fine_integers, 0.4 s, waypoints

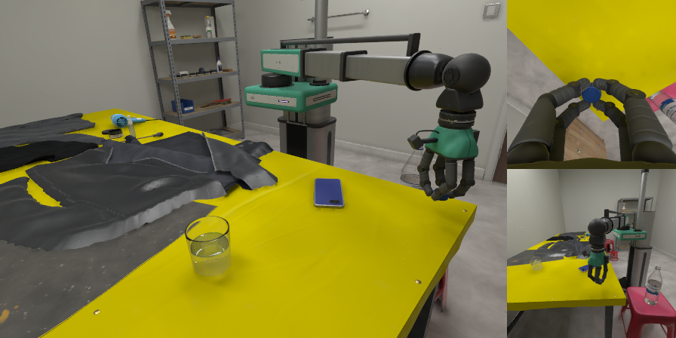R 426 805 817, 0 0 -100, -60 -80 0, 4, tips 19 -9 145, 18 10 145, -18 9 145, -18 -9 145. Camera 1103 941 1141, -62 -68 -39, -71 70 -6
42635,80527,81747,-29771,9988,29,362,1924,-928,14516,1842,1034,14484,-1842,895,14508,-1842,-914,14523

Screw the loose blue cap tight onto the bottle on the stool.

40584,80291,81730,-29770,9988,30,0,1824,-12,14101,1842,-339,13867,-1842,-411,13907,-1842,509,13881
